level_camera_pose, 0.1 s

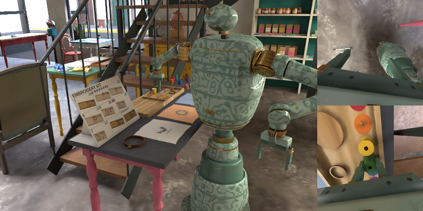R -24 634 2118, 0 100 0, -92 0 40, 32. L 467 629 1011, 0 100 0, -70 0 71, 110. Base. Camera 1520, -1 35 94, 100 2 0
R494659780500600500408500540032 L617657503500600500430500571110 B500500500

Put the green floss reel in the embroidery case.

R494659779500600500409500540029
